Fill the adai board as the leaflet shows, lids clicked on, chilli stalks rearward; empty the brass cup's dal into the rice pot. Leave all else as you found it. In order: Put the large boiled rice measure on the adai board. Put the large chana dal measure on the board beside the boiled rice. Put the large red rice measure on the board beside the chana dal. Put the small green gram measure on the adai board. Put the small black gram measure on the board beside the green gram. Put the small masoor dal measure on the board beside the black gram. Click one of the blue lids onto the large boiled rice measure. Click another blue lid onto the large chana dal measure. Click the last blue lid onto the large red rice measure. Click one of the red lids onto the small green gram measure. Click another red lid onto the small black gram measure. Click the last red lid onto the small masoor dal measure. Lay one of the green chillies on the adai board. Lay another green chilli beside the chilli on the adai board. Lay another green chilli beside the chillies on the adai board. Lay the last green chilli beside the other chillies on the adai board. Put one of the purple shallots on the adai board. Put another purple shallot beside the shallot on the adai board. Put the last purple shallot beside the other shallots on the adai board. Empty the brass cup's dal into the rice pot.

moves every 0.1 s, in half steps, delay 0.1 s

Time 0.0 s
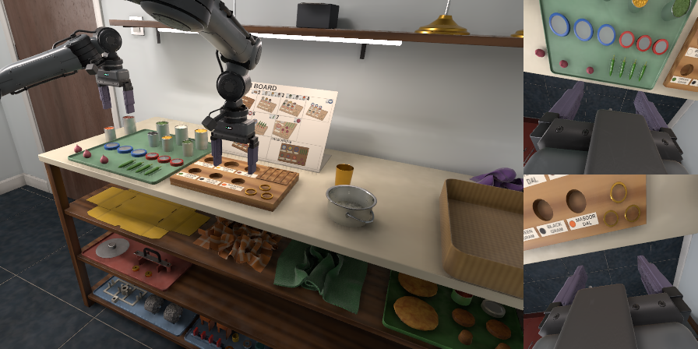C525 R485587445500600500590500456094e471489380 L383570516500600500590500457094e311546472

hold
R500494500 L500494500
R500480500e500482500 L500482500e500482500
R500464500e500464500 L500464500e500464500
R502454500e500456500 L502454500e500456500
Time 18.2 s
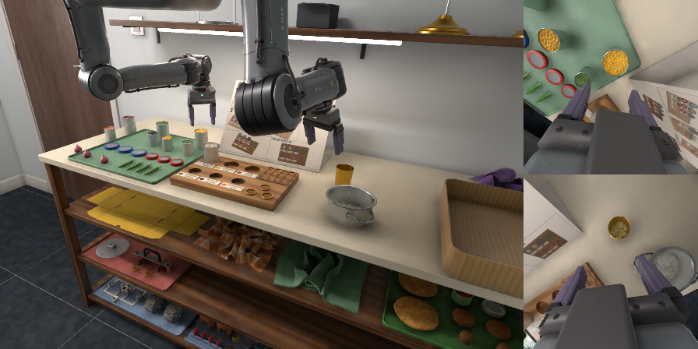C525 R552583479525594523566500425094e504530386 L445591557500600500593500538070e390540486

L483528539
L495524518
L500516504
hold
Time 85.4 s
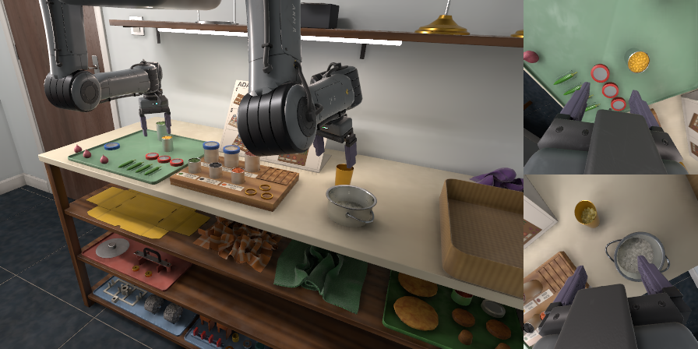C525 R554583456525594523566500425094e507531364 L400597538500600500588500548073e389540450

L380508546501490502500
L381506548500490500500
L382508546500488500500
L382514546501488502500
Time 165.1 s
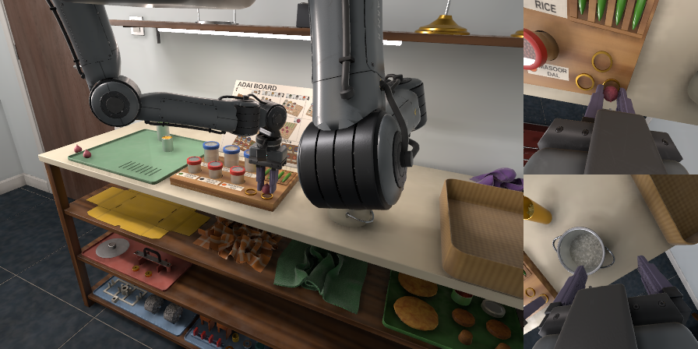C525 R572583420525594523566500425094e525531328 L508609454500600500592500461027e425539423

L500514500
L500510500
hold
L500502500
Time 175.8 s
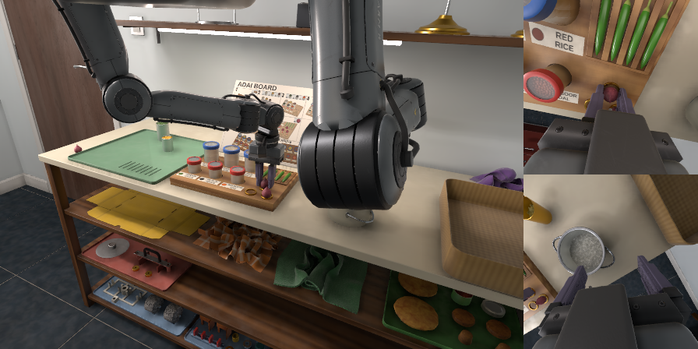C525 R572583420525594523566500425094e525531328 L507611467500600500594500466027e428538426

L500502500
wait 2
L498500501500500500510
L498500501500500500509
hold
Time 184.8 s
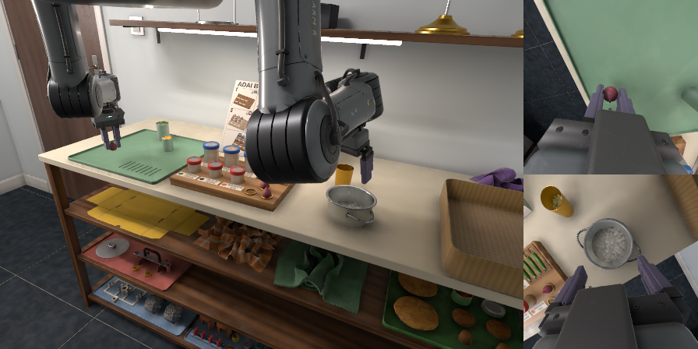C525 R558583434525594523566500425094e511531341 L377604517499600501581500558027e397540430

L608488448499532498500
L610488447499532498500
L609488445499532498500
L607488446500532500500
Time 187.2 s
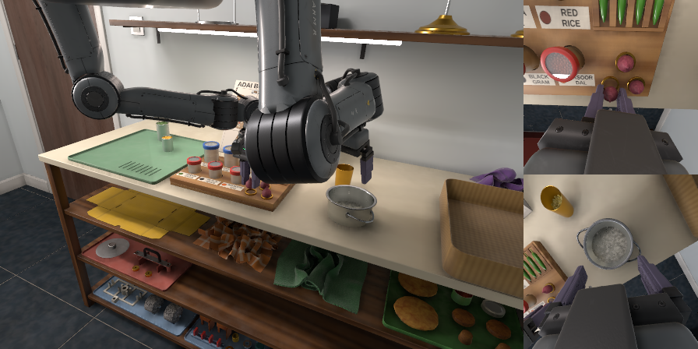C525 R558583434525594523566500425094e511531341 L496607459500600500583500444027e409539436

L499500503
hold
hold
L502500504
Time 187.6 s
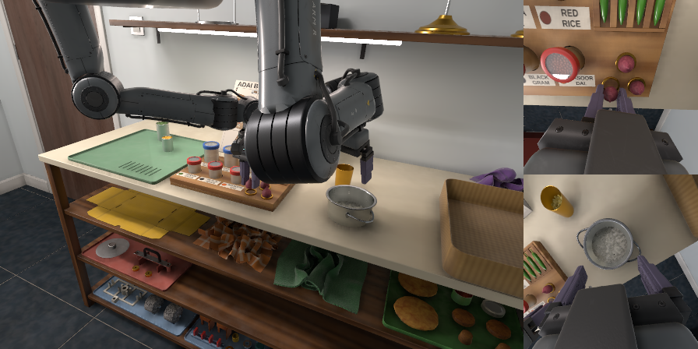C525 R558583434525594523566500425094e511531341 L496607459501600500583499444027e409539436

L503500507501498502500
L503504505
L501508502
L499512498
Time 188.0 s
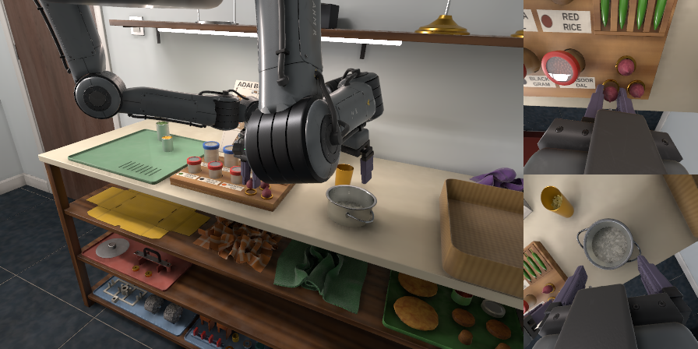C525 R558583434525594523566500425094e511531341 L496608460500600500583500445027e410539436

L500512500
L500512500
L500510500
L500508500
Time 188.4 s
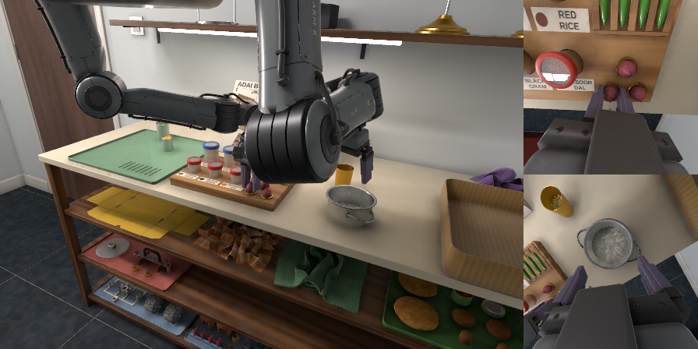C525 R558583434525594523566500425094e511531341 L496610460500600500583500445027e411539436

L500506500
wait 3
L500500500500500500510
L500500500500500500509
hold
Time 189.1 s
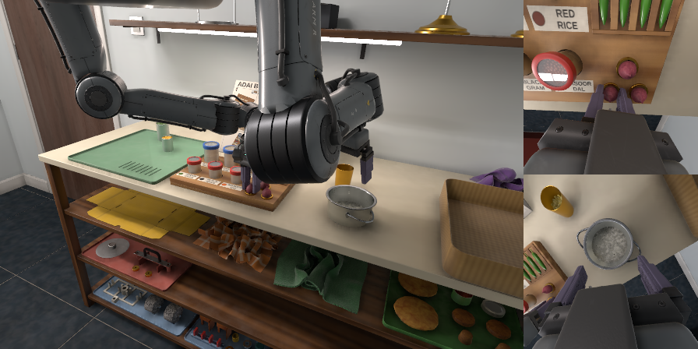C525 R558583434525594523566500425094e511531341 L496611460500600500583500445027e411539436

hold
hold
hold
R502502514503500496490 L498488501
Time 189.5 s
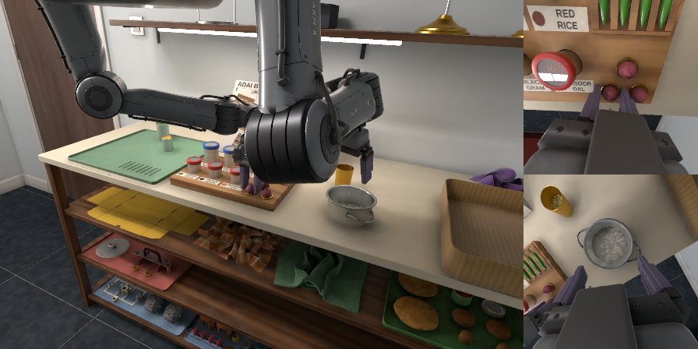C525 R558583434525594523566500425094e511531341 L496611460500600500583500445036e411539436

R505504538507500492500 L498466501500498500500
R509508560510500489500 L490448511
R509510578513500485500 L468438531
R508514590516502483500 L446440550
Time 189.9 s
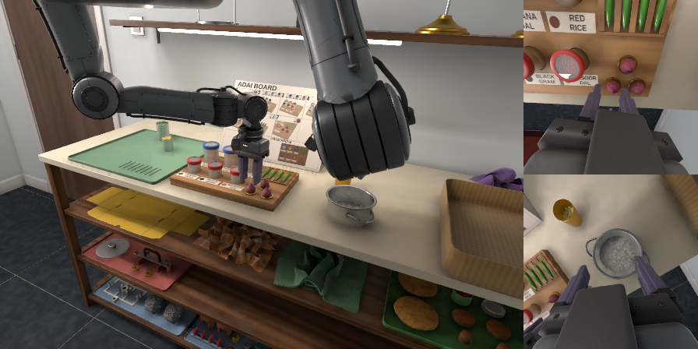C525 R559585446533590529566500425084e538524341 L493601463500600500584500445036e406540437

R512516594517502481500e609480579 L428452568
R514516598519500480500e575496595 L414466579
R510522599519500480500e548506604 L404480586
R512528594517500481500 L406488587
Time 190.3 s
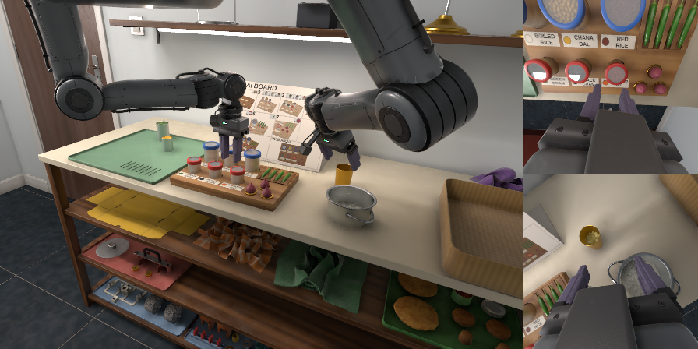C525 R562589467546579540565500424084e556522361 L475593479500600500584500445036e396540436

R511538579514500482500 L408490586
R504542560512500488500 L406490585
R500534533 L406490585
R497524512502500499500 L408488586
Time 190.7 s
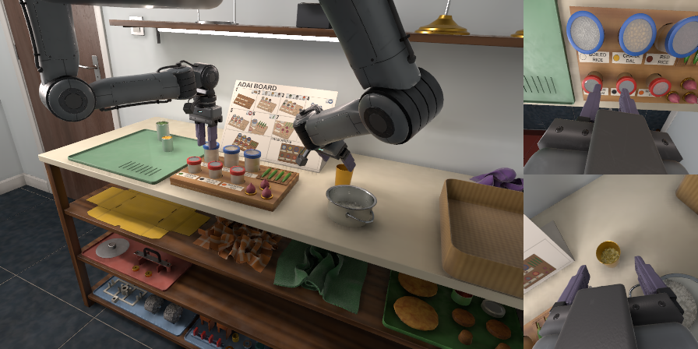C525 R564597480553571546565500424084e553526375 L454590498500600500584500445036e393540432

L410490585
R498502501 L415490581
L428492568
L446494550
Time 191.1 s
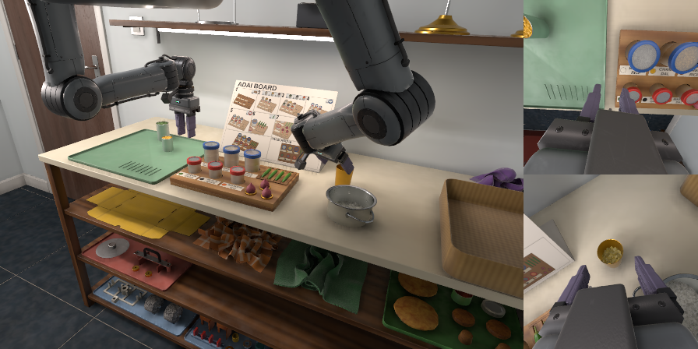C525 R564599480554571546565500424084e552527375 L436588515500600500584500445036e396540435

L466496532
L482498518
hold
hold
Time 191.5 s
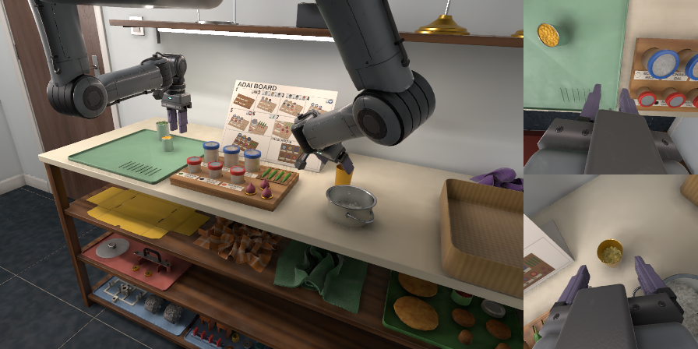C525 R564599480553571546565500424084e552527375 L431588520500600500584500445036e396540437

L500500500
hold
R504504503
R511516510
R522528518501500497500
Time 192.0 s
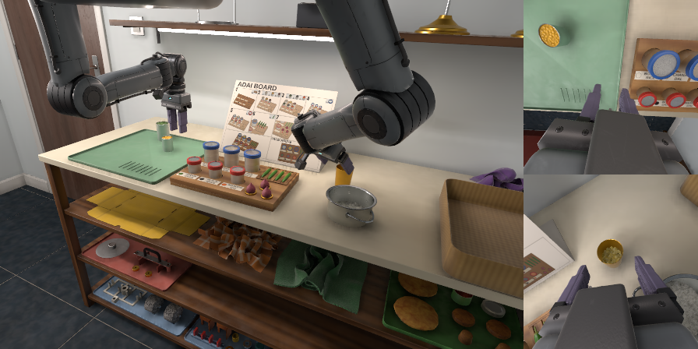C525 R565599481554571546565500424084e552527376 L431588520500600500584500445036e396540437

R533542526
R537550531500500500500
R534544528
R524532522500500500460
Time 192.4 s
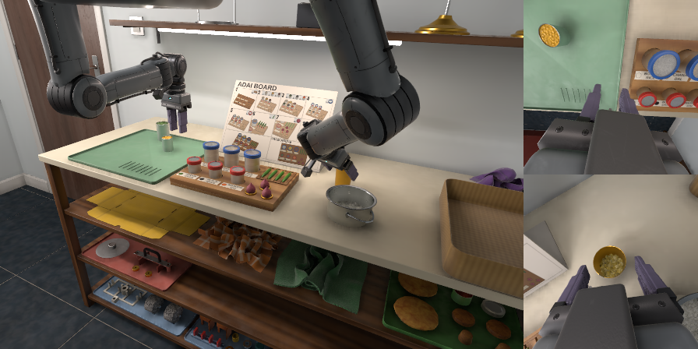C525 R571608486554570546564500424084e549529381 L431588520500600500584500445036e396540437

R515522513500500500460
R508512507500500500460
hold
R500500500498500501460
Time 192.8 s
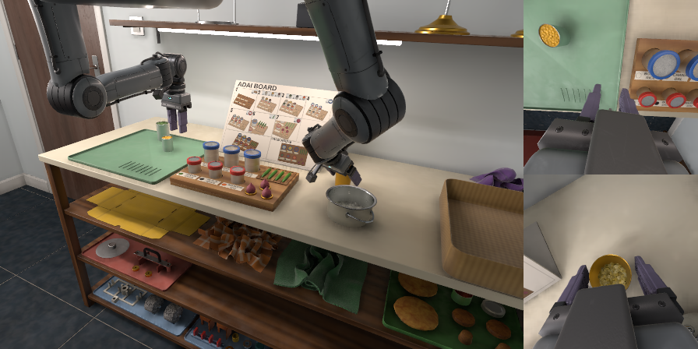C525 R575613489555570546564500423073e546530386 L431588520500600500584500445036e396540437

R499500498498500501460
R500500500500500500490
R500500500500500500490
R500500500500500500490
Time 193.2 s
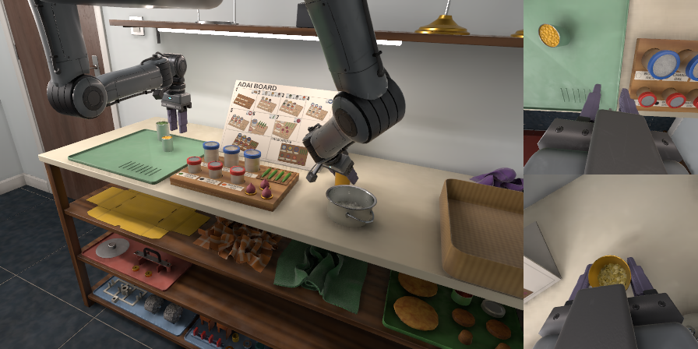C525 R575613489554571545564500424059e547530386 L431588520500600500584500445036e396540437

hold
hold
hold
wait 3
R501478497e517490490
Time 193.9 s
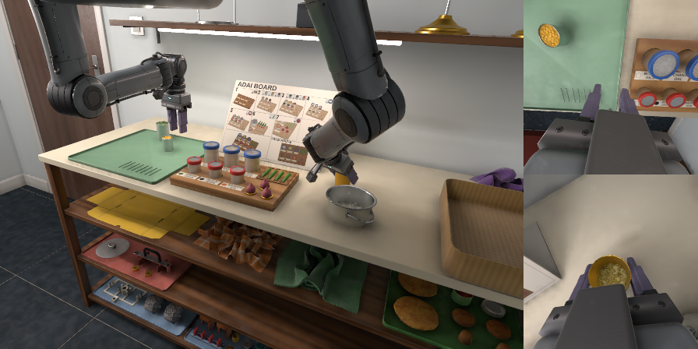C525 R575613489554571545564500424058e547530386 L431588520500600500584500445036e396540437

R499452494500498500500
R499428480500494500500
R494418461500488500500
R491426440500482500500
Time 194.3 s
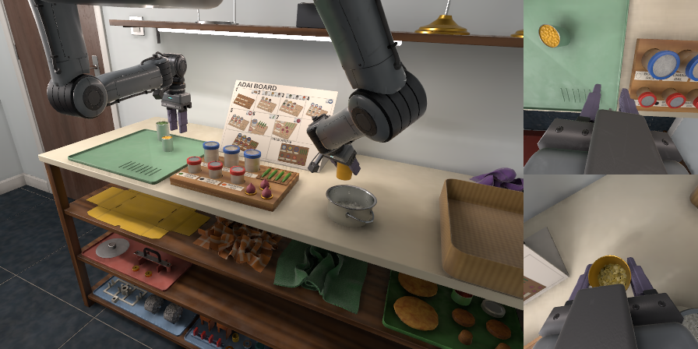C525 R574599485552571548568500427058e554526376 L431588520500600500584500445036e396540437

R488442424500478500500e552446406
R485458414502476499500e553432408
R484470408500474500500
R483480404500472500500
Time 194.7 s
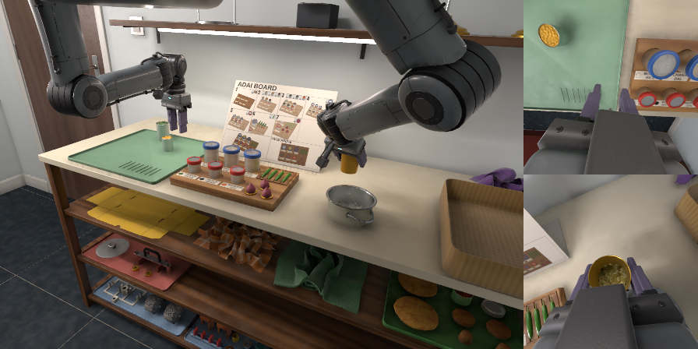C525 R571589466543571556580500440058e566512356 L431588520500600500584500445036e396540437

R482488407500472500500
R486506420500478500500
R490524438500482500500
R493528463
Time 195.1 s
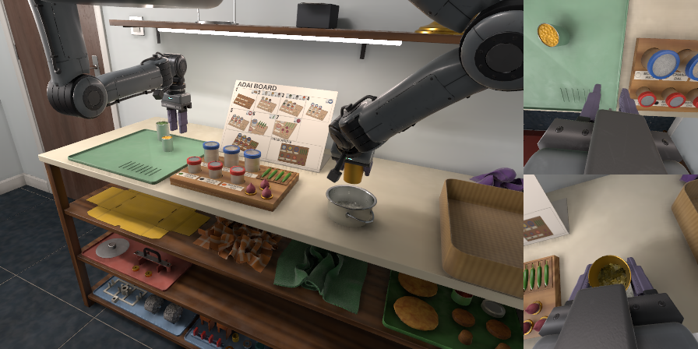C525 R567590449532571563589500455059e572498345 L431588520500600500584500445036e396540437

R498522486500496500500
R497510499
R500502500
hold
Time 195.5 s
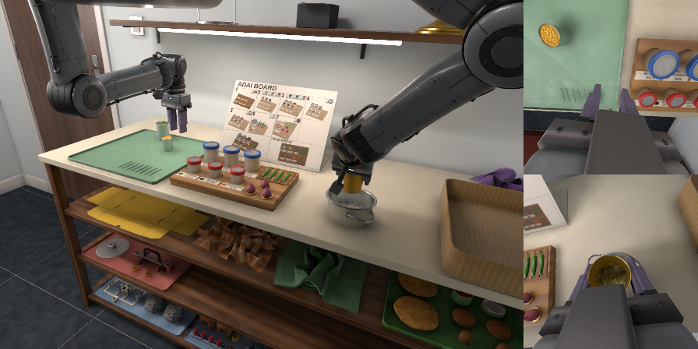C525 R567593447531571564590500457059e571498345 L431588520500600500584500445036e396540437

hold
hold
R507498501500490487500
R514498502499478474500
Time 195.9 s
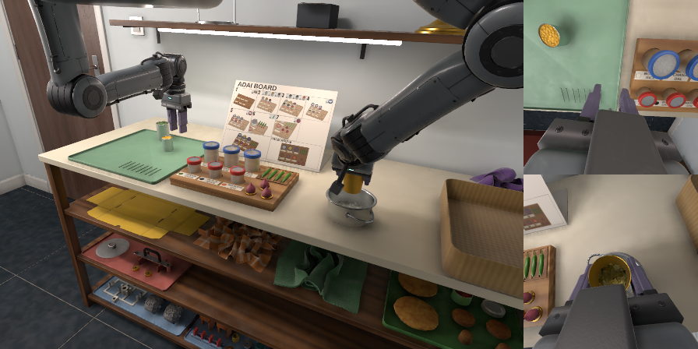C525 R568593447532570565591496460058e571498345 L431588520500600500584500445036e396540437

R520498506498466459500
R526496508498458445500
R526496508496458440500
R526496508495460438500
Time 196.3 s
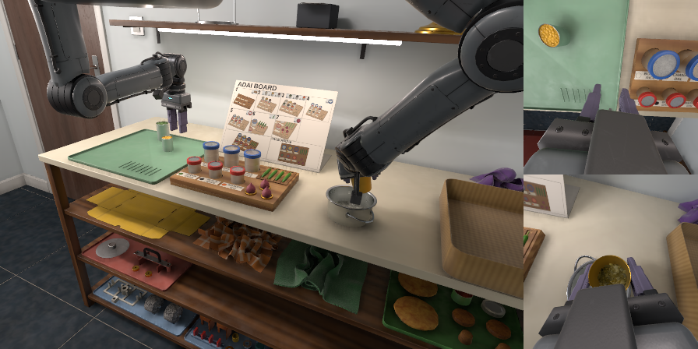C525 R573592448536558573591460487059e570500346 L431588520500600500584500445036e396540437

R525498510495462438500
R522500509494464436500
R520498508494468436500e493522517
R518496509494472436500
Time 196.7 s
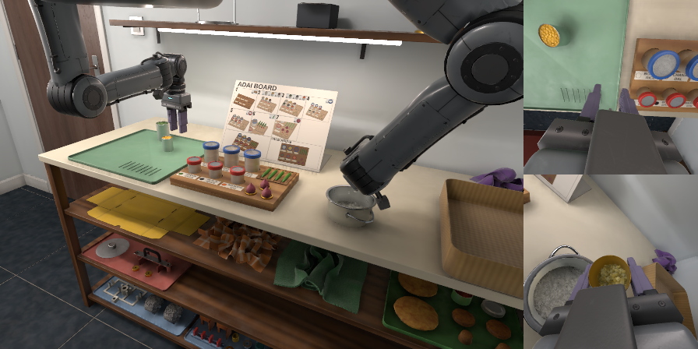C525 R577592450539545580567426510059e568504347 L431588520500600500584500445036e396540437

R514496511492476437500
R509494509493478439500
R506488508493482444500
R505484506492486446500
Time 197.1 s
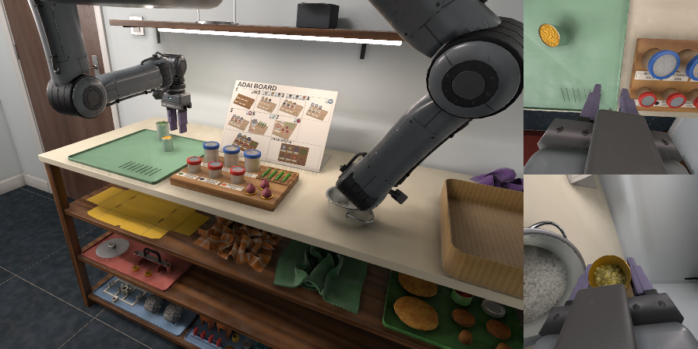C525 R580590452542529586518405524059e565510351 L431588520500600500584500445036e396540437

R503480505493488448500
R501480506495488452500
R498482505495490452500
R497484504495492452500
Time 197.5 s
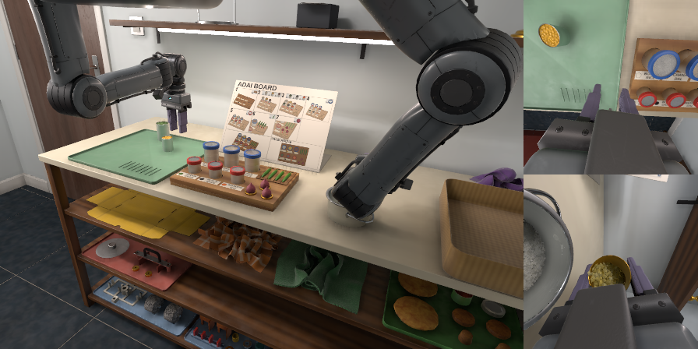C525 R580586454543517589479407529059e564512353 L431588520500600500584500445036e396540437

R495486503494494454500
R493488503494496454500
R493490503494496454500
R493492503494498456500
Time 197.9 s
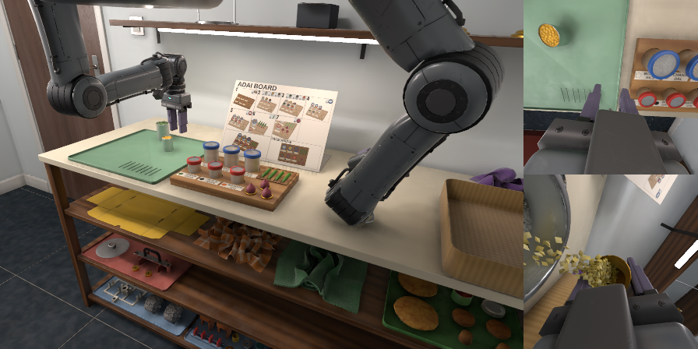C525 R579583454543507590446422532058e561516356 L431588520500600500584500445036e396540437

R490492503494498456500
R488494503495500458500e471522500
R490496503494502461500e463526493
R488498499495502462500e463522493
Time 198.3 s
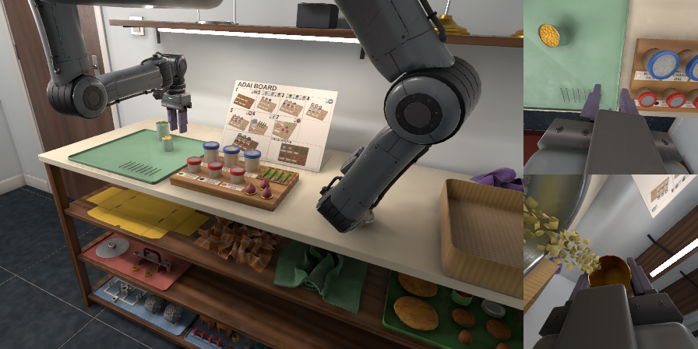C525 R577582455544496590424444535058e555521356 L431588520500600500584500445036e396540437

R493496499497500470500e475516499
R496498500498500481500
hold
R498500501499500498500
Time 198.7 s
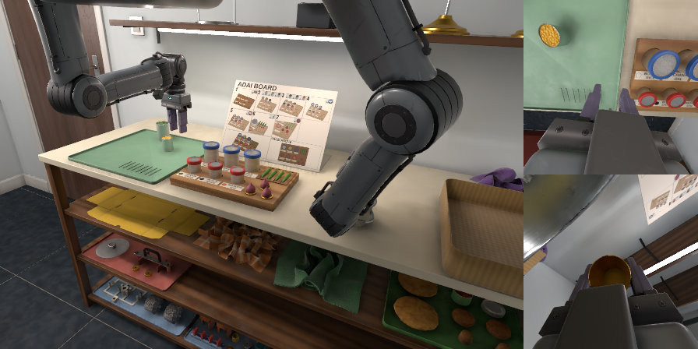C525 R575582455543491590417458536058e551524356 L431588520500600500584500445036e396540437

hold
hold
R506500499503500516500
R513502498505498538500
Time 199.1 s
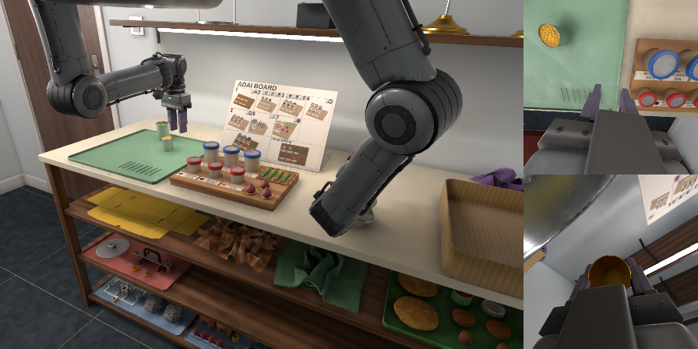C525 R576582455543493590419453535058e552523356 L431588520500600500584500445036e396540437

R516508497507498561500
R521512497511502579500
R518518496514506589500
R513522494513510591500
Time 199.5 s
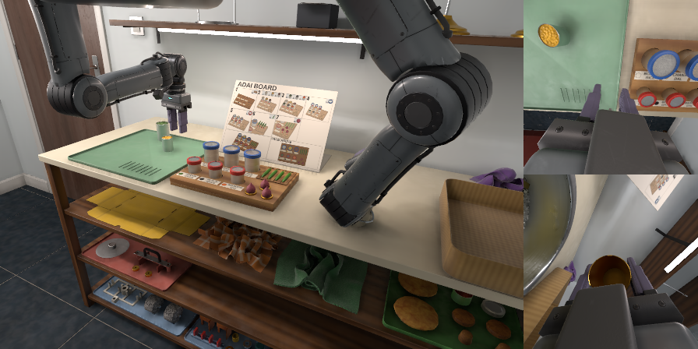C525 R579584454544510589457415530058e557517350 L431588520500600500584500445036e396540437

R506528490512514590500
R502530490512518590500
R493526490512524590500
R488518488512528590500e518472482
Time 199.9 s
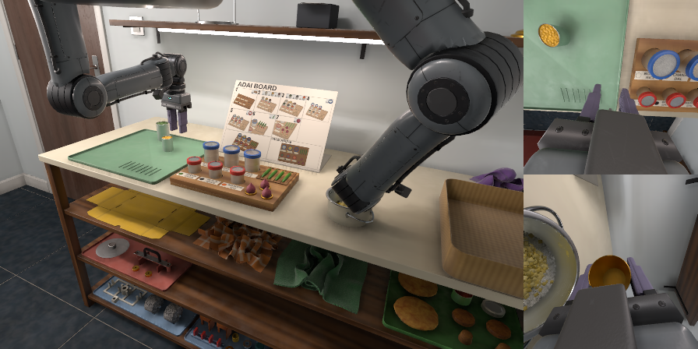C525 R580590452542532585526406522058e560512345 L431588520500600500584500445036e396540437

R484508485510532586500
R483500488509534580500
R481492493507530561500
R487482502505526542500
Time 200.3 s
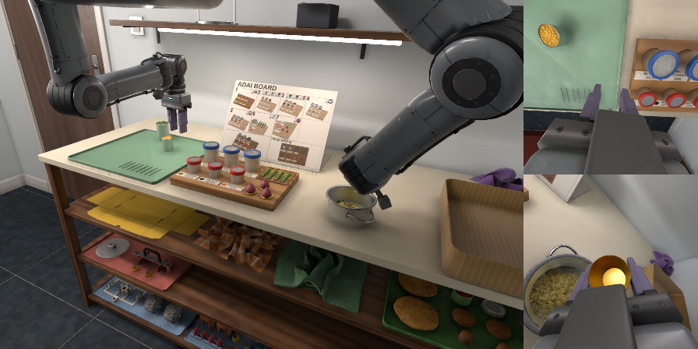C525 R576591450538548579574433505058e563507342 L431588520500600500584500445036e396540437

R494474525506532535500
R500474551509542533500
R501488566511550537500
R501502571512554539500
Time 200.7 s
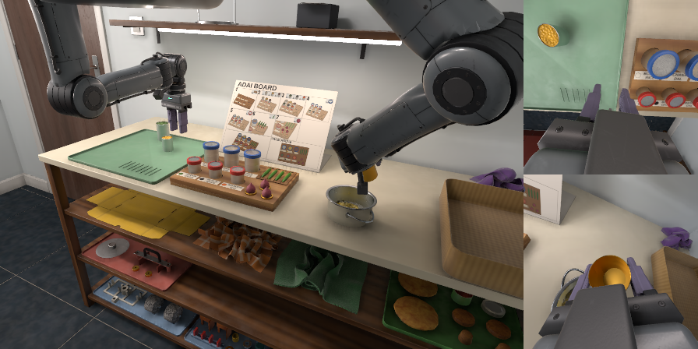C525 R575587459546556569588460474058e559512345 L431588520500600500584500445036e396540437

R501512571512556539500
R501518571512554539500
R499526572512554539500
R498534570510552535500
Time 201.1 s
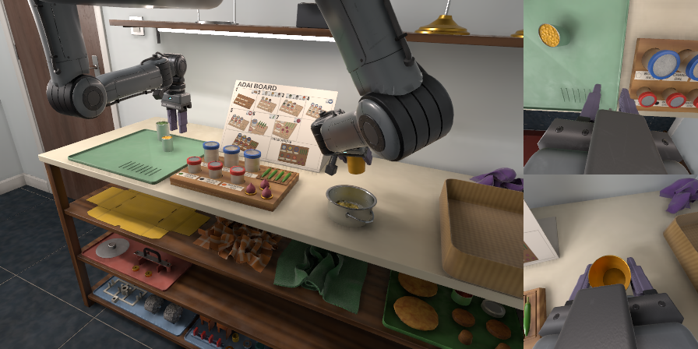C525 R576591475554566553576489436058e544529361 L431588520500600500584500445036e396540437

R495550569505534524500e451538597
R496566566503516512500e468522591
R500574547502506504500
R496572524
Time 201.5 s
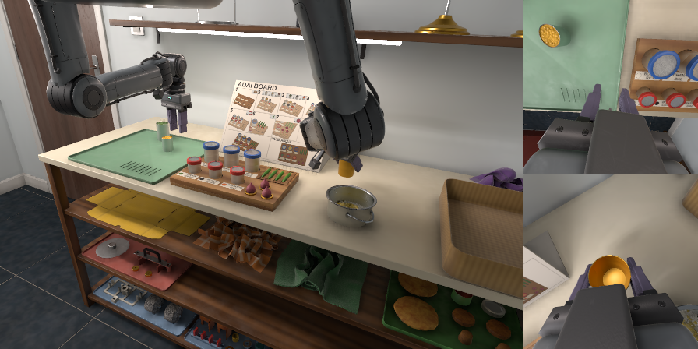C525 R575605488554570545564500423058e535536380 L431588520500600500584500445036e396540437

R499554507
R502532499500498500500
R501514497
hold
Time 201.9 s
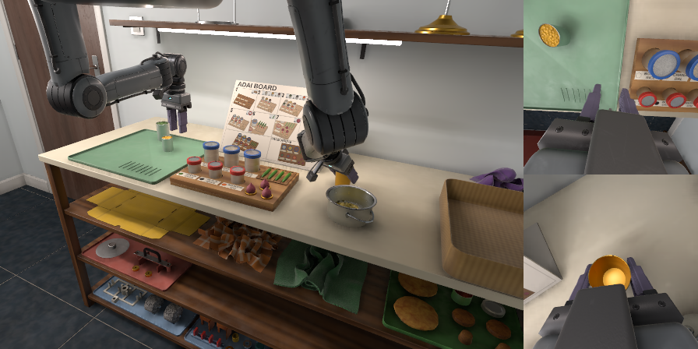C525 R575613489554571546565500424058e533536385 L431588520500600500584500445036e396540437

hold
R500500500
R502500499500500500526
hold
R500500500
hold
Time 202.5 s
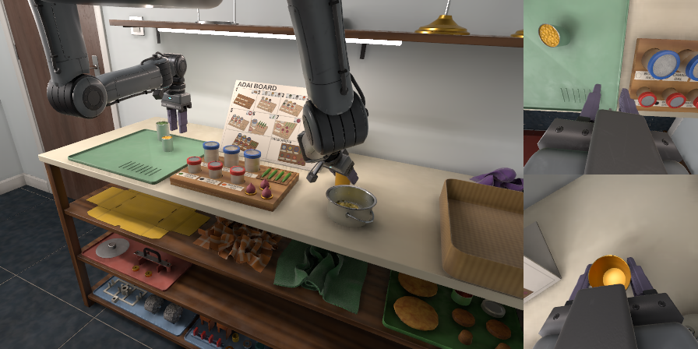C525 R575613489554571546565500424058e533536384 L431588520500600500584500445036e396540437

hold
hold
hold
hold
